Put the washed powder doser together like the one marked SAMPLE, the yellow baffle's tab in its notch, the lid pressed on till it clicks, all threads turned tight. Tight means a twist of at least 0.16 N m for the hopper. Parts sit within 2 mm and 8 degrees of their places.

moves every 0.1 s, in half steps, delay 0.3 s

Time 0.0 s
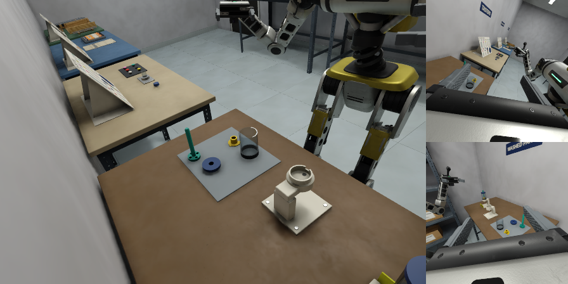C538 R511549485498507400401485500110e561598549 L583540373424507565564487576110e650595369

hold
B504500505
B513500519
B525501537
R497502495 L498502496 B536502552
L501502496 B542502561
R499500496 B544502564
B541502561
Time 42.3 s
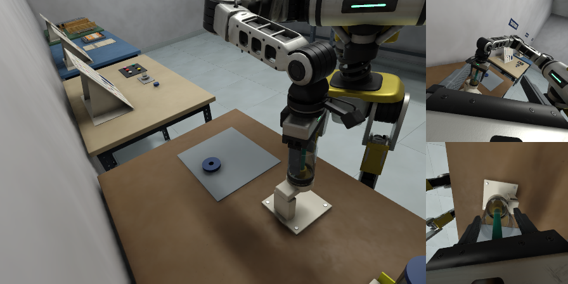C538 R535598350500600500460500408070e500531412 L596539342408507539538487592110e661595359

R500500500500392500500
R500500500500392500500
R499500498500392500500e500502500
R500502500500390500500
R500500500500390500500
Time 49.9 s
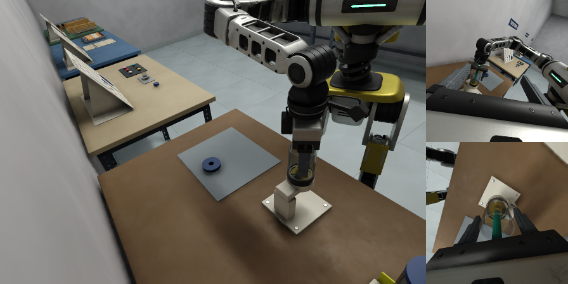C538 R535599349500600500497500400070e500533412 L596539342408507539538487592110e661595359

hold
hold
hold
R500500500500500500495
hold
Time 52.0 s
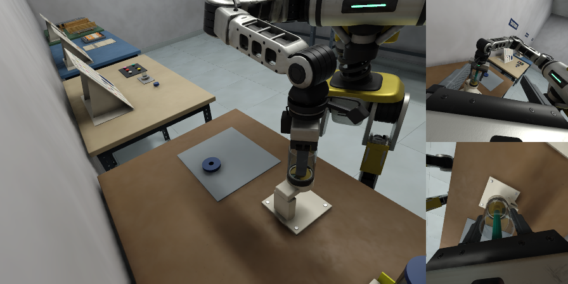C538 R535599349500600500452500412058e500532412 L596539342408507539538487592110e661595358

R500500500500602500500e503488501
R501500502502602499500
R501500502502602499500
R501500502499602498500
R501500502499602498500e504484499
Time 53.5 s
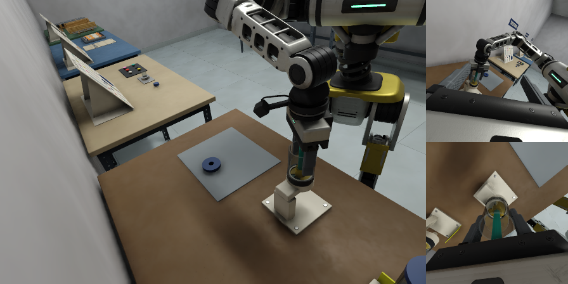C538 R535599349500600500504500600058e503523411 L596540342408507539538487592110e661595358

hold
hold
hold
hold
hold
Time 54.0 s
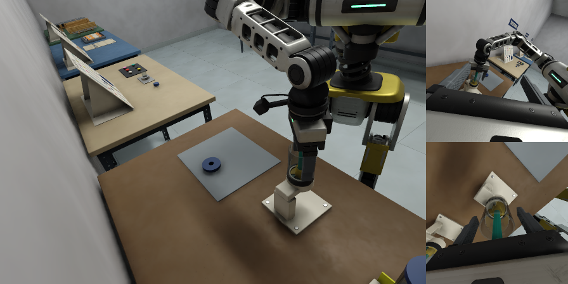C538 R535599349500600500507500600084e503524411 L596539342408507539538487592110e661595358

R500500500500500500493
hold
R500500500500500500493
hold
R500500500500500500493
hold
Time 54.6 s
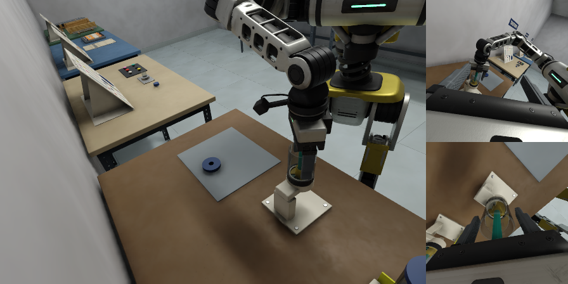C538 R535599349500600500507500600070e503524411 L596539342408507539538487592110e661595358

R500500500500500500493
hold
R500500500500500500493
hold
R500500500500518500500
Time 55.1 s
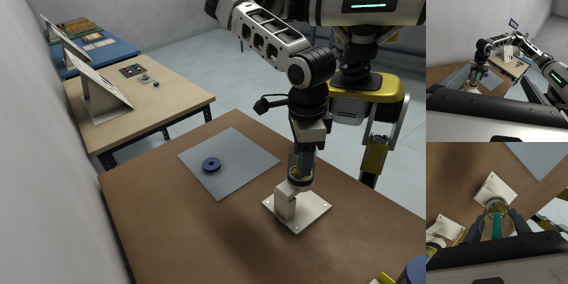C538 R535599349500600500507500600058e503524411 L596539342408507539538487592110e661595358

R500500500500550500504
R500500500500576500500
R498500501500584500500
R500500500500568500500
R498500501500536500500
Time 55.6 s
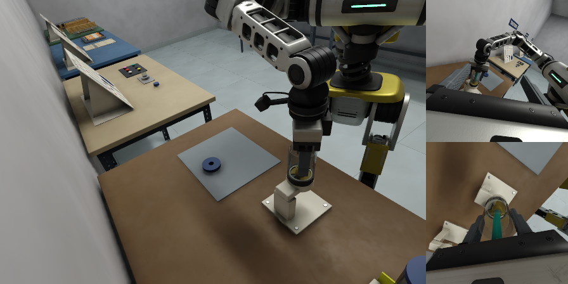C538 R535599349500600500536500593057e504522411 L596539342408507539538487592110e661595358

R498500501500512500500
hold
hold
R498500501500502500513
hold
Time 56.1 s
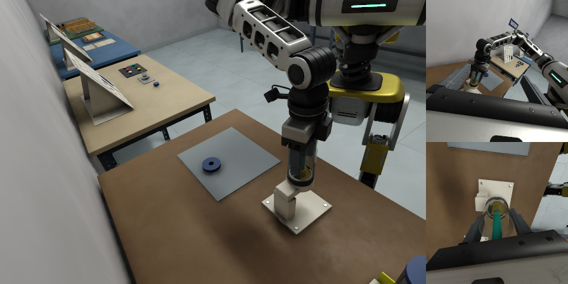C538 R535599349500600500562500579057e504521411 L596539342408507539538487592110e661595358

hold
hold
R502500499500476500500
R502500499500434500500e499506498
R500500500500404500500
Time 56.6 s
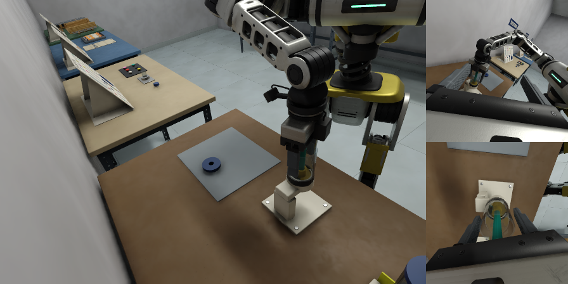C538 R534599350500600500562500578070e504521411 L596539342408507539538487592110e661595358

R500500500500394500500
R500500500500392500500
R500500500500392500500
R500500500498416501500
R500500500500458500500
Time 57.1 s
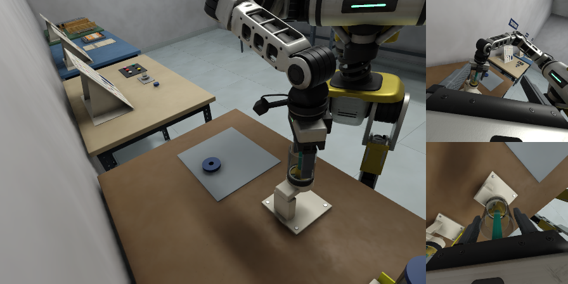C538 R535599349500600500486500599070e503524411 L596539342408507539538487592110e661595359

R500500500
hold
hold
R500500500500500500495
hold
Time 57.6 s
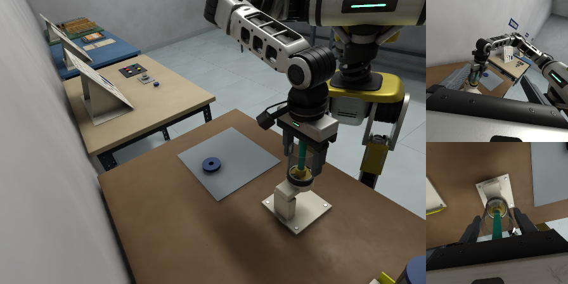C538 R535599349500600500450500586070e502526411 L596539342408507539538487592110e661595359

R500500500500500500495
hold
R500500500500500500495
hold
R500500500500500500495
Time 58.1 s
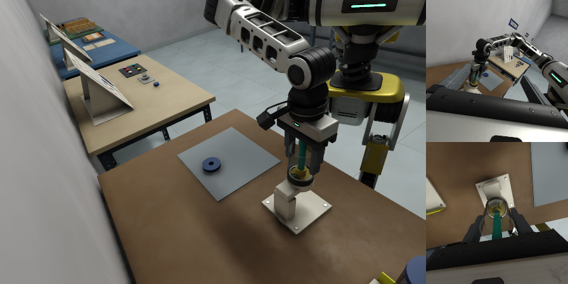C538 R535599349500600500449500586060e502526411 L596539342408507539538487592110e661595359

hold
R500500500500518500500
R500500500500550500500
R500500500500576500500
R500500500500584500500e507482500
R497500499500568500505
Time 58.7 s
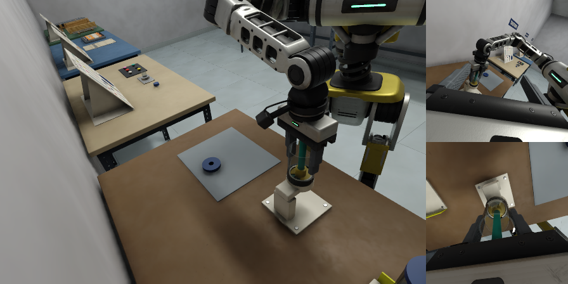C538 R535599350500600500463500593058e502526411 L596539342408507539538487592110e661595359

R500500500500534500500
hold
hold
R498500501500504500500
hold
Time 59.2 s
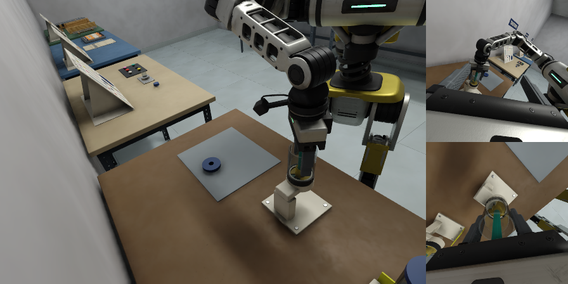C538 R535599349501600500506500600058e503523411 L596539342408507539538487592110e661595358

hold
R498500501500504500527
hold
hold
R502500499500500500500
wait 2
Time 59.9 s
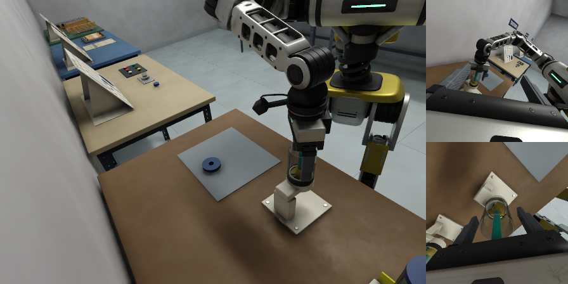C538 R535599350501600500508500600085e503523411 L596539342408507539538487592110e661595358

hold
R500478500
R498456501
R495432503498498501500
R488424511499494503500
R464444529499484506500
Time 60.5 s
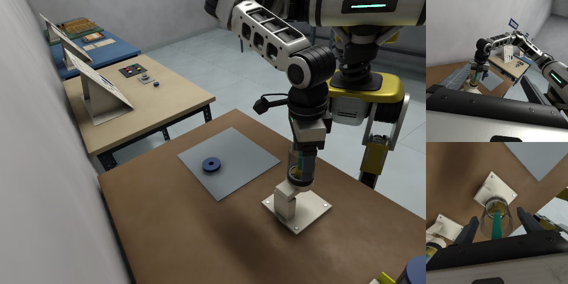C538 R535596349501600500508500600085e503521412 L596540342408507539538487592110e661595358

R440478550499474510500
R429514560498470511500
R429536560496468512500
R429546560497468514500
R431546559499470513500
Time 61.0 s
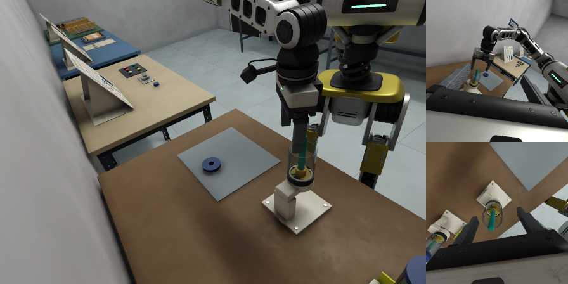C538 R525584357495600498493501600085e496515424 L596539342408507539538487592110e661595358

R431546559498470511500
R430546557496470512500e465516567
R431548556496468512500e469520569
R433550555496468512500e467542576
R436554555496470512500e469554579
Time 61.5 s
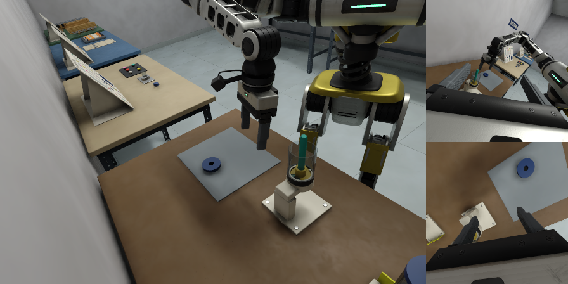C538 R506596373485599492465502594085e484519441 L596539342408507539538487592110e661595358

R436556552495470511500e475558584
R443556548495472511500e483556582
R449552542494474509500e491550573
R461542531494480506500e498536554
R474530522496486505500e500520536
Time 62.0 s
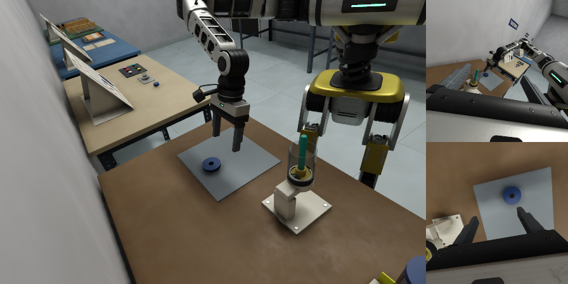C538 R489610388479596483439501579085e477533462 L596539342408507539538487592110e661595359

R486514512
R495504503
R500502500500500500500
hold
R499502498
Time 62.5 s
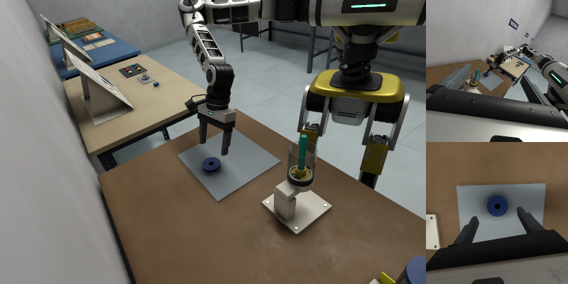C538 R481618394477594476429500570085e477538471 L596539342408507539538487592110e661595359

R494514494
R489530488
R486544486
R486552486
R492548491e499526481 Le500500500
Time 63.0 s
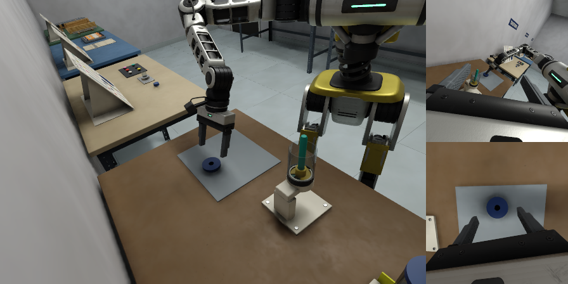C538 R480622393477594477429500570085e477539469 L596539342408507539538487592110e661595359

R497536495e501524490
R497518499
hold
R500500500
hold
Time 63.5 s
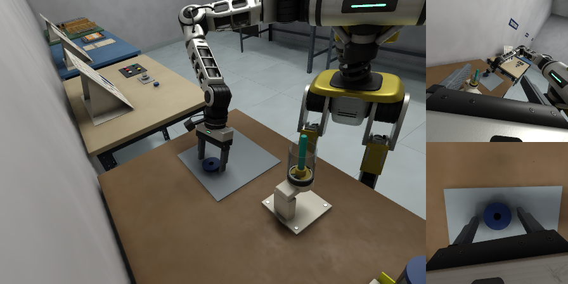C538 R478632391477594477429500570085e477544464 L596539342408507539538487592110e661595359

R500500500500500500460
R500500500500500500460
R500500500500500500460
R500500500500500500490
R500500500500500500490
R500500500500500500490
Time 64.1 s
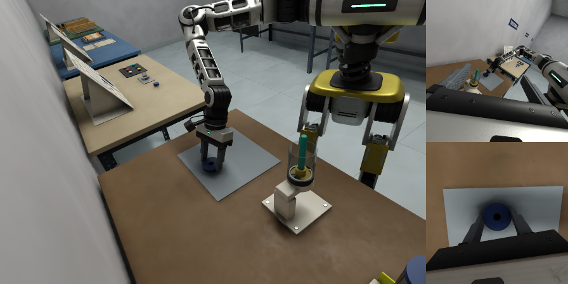C538 R478632391477594477429500570057e477544464 L596539342408507539538487592110e661595359

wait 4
R500478500
R500452500
R502424499
R505406497
R513398491500496500500
R522398483500492500500e502466503
R537404473500488500500e503460483
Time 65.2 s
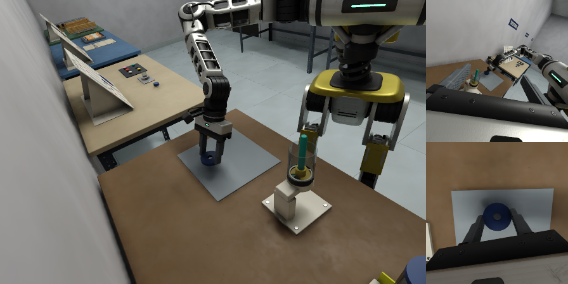C538 R478620391477594476429500570057e477540469 L596539342408507539538487592110e661595359

R551412461503482501500
R564426452503478501500
R572436446500476500500
R576444444499476498500
R579446442499474498500
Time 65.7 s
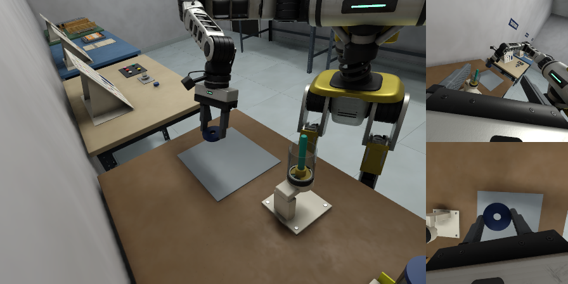C538 R488595383479594474421499562057e478530464 L596539342408507539538487592110e661595358

R581448441500474500500
R581450441500474500500e526466427
R582456440500474500500e530466429
R584466439500472500500e535474426
R584480439500474500500e537484427
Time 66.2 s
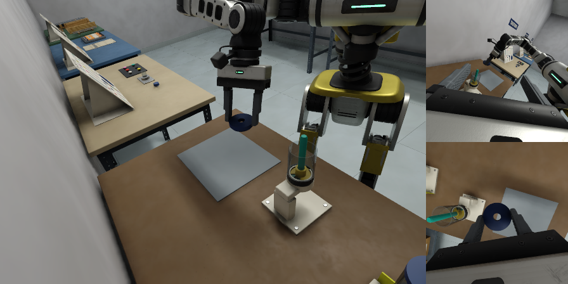C538 R509580368486594470409499542057e482522445 L596539342408507539538487592110e661595358

R579492442499476498500e540492430
R564498452497480499500
R545502467497486499500
R523504484
R507502496500498500500
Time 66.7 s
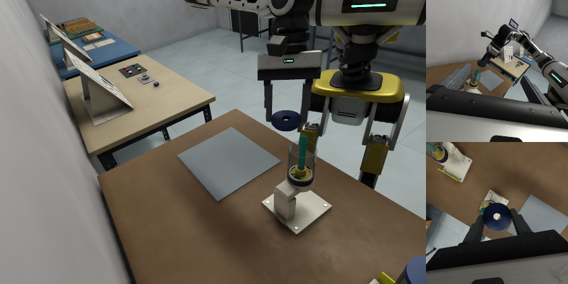C538 R531573352493595468402500519057e492518427 L596540342408507539538487592110e661595359

hold
hold
R497512499
R497526499
R497530499
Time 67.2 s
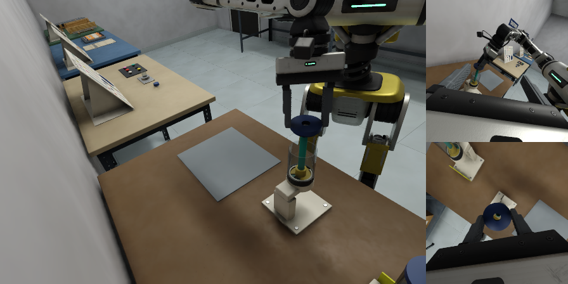C538 R535574349495594467401500514057e494518424 L596539342408507539538487592110e661595359

R500530500
R500530500
R500532500
R500530500
R500524500
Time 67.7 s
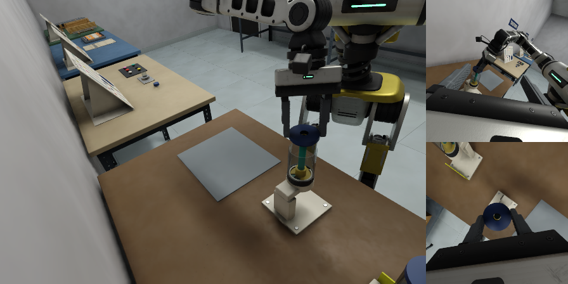C538 R535581349495594467401500515057e493521423 L596539342408507539538487592110e661595359

R500520500
R500516500
hold
hold
R500506500
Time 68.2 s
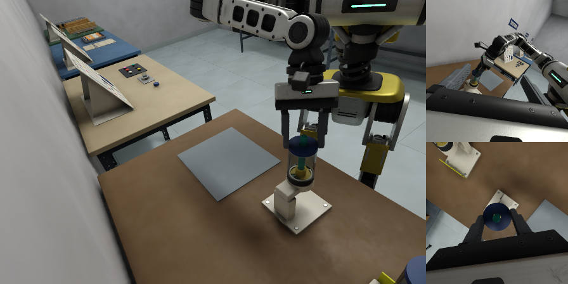C538 R534587349495594467401500514057e493524422 L596539342408507539538487592110e661595359

R500510500
R500512500
R500516500
R498518501
R500520500
hold
R500518500
R500512500
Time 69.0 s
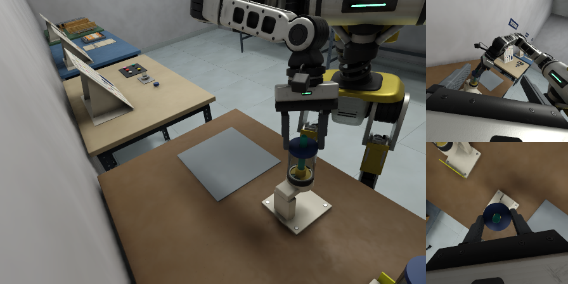C538 R534588349495594466401500515057e492525422 L596539342408507539538487592110e661595359

R500506500
R500504500
hold
hold
R500504500502498499523
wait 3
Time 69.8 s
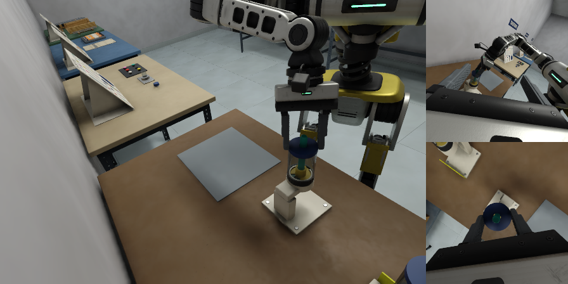C538 R534588349495594467401500514057e492525423 L596539342408507539538487592110e661595359

R500488500
R500466500
R501438504e504466509
R501416512e504456517
R503408515e503456519
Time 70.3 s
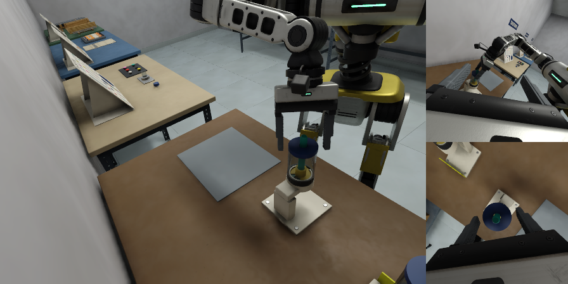C538 R534587349495594467401500514080e492524423 L596539342408507539538487592110e661595359

R503410515
R502424513
R499446510
R499470506
R501488502
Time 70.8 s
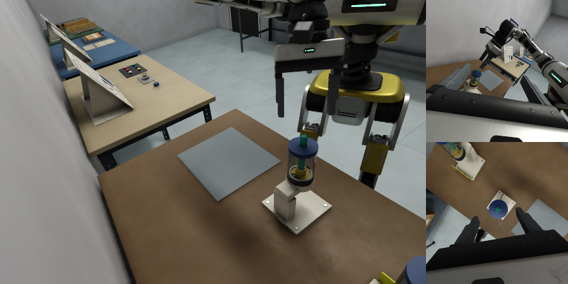C538 R535564352496594467401500514080e493513428 L596539342408507539538487592110e661595359

hold
hold
hold
hold
hold
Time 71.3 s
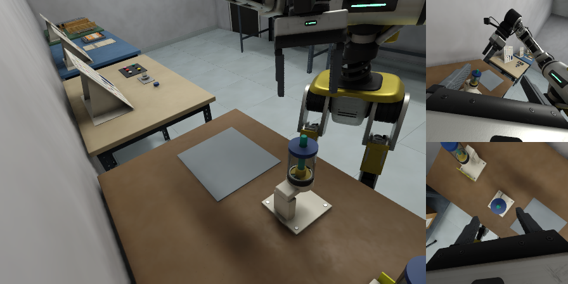C538 R535559353496594467401500514080e494512428 L596539342408507539538487592110e661595359

hold
hold
hold
hold
hold
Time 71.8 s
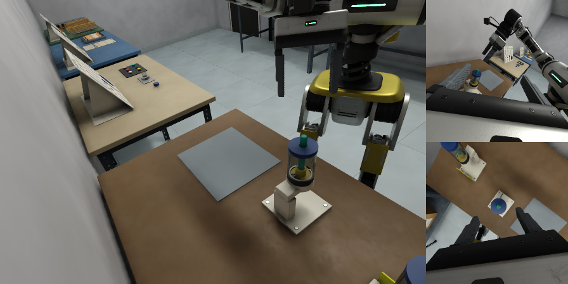C538 R535559353495594467401500514080e494512428 L596539342408507539538487592110e661595359

hold
hold
hold
hold
hold
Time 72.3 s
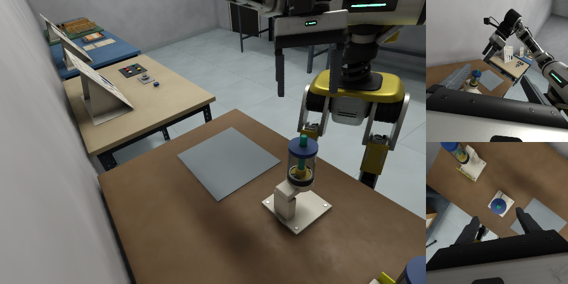C538 R535559353495594467401500514080e494512428 L596539342408507539538487592110e661595359

done
